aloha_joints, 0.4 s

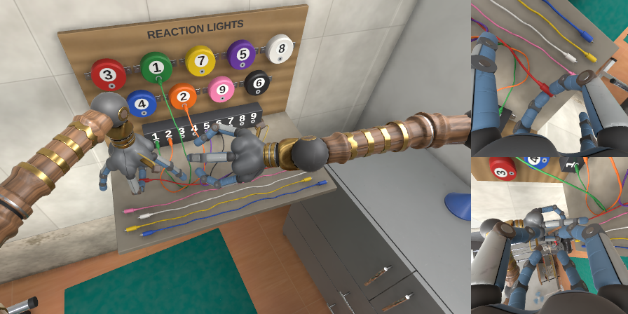R joints 46 78 -106 126 14 -30 -72, 651 85 237, 52 78 -34, -72 19 -66, 55, tips 0 -37 179, 37 0 179, 0 37 179, -37 0 179. L joints 48 76 -90 90 79 -89 31, 728 255 93, -3 -5 -100, -98 20 2, 6, tips 0 13 162, 123 0 174, 0 -13 163, -117 0 176. Torso joints 394. Base. Camera 169 184 821, 60 -24 -77, -33 -94 4
[0.832, 1.318, -1.565, 1.578, 1.384, -1.559, 0.540, 0.03, 0.000, 0.013, 0.162, 0.123, 0.000, 0.174, 0.000, -0.013, 0.163, -0.117, 0.000, 0.176, 0.797, 1.361, -1.847, 2.199, 0.241, -0.520, -1.264, 0.28, 0.000, -0.037, 0.179, 0.037, 0.000, 0.179, 0.000, 0.037, 0.179, -0.037, 0.000, 0.179, 0.394, 0.000, 0.000, 0.000]

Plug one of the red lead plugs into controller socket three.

[0.781, 1.346, -1.482, 1.541, 1.503, -1.617, 0.273, 0.00, 0.000, 0.005, 0.157, 0.120, 0.000, 0.176, 0.000, -0.002, 0.154, -0.116, 0.000, 0.176, 0.797, 1.361, -1.847, 2.200, 0.241, -0.521, -1.263, 0.28, 0.000, -0.038, 0.179, 0.038, 0.000, 0.179, 0.000, 0.038, 0.179, -0.038, 0.000, 0.179, 0.394, 0.000, 0.000, 0.000]
